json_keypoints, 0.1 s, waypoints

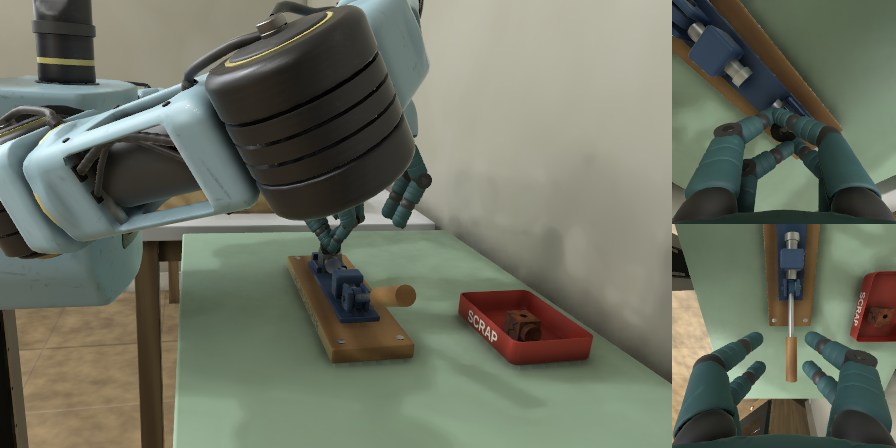R 381 -161 1036, 0 0 -100, 100 0 0, 43, tips 19 -29 131, 19 30 131, -19 29 131, -19 -29 131. L 395 51 936, 0 -1 -100, -74 68 -1, 0, tips 21 -5 125, 19 -11 132, -19 6 124, -19 12 131. Base. Camera 192 -729 1186, 25 93 -27, 97 -24 6
{"right": {"points": [381.0, -161.2, 1155.6, 349.3, -161.1, 1035.7, 411.8, -160.9, 1035.4], "thumb": [18.6, -29.2, 131.4], "index": [18.6, 29.6, 131.4], "middle": [-18.6, 29.2, 131.1], "ring": [-18.6, -29.2, 131.1]}, "left": {"points": [394.9, 51.6, 1055.9, 387.7, 57.3, 935.8, 402.4, 43.7, 935.9], "thumb": [20.6, -5.3, 124.7], "index": [18.6, -11.4, 132.4], "middle": [-18.6, 5.6, 124.2], "ring": [-18.6, 12.1, 131.3]}, "base": [0.0, 0.0, 0.000]}

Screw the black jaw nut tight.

{"right": {"points": [380.1, -161.2, 1155.6, 349.4, -161.2, 1035.3, 412.4, -161.0, 1035.8], "thumb": [18.6, -29.1, 131.4], "index": [18.6, 29.4, 131.5], "middle": [-18.6, 29.6, 131.1], "ring": [-18.6, -28.9, 131.3]}, "left": {"points": [393.8, 50.5, 1054.1, 386.0, 57.0, 934.1, 400.8, 43.3, 934.1], "thumb": [19.2, 18.7, 130.2], "index": [18.6, -15.9, 128.8], "middle": [-18.6, -17.9, 129.2], "ring": [-18.6, 17.1, 128.8]}, "base": [-0.2, 0.0, 0.000]}
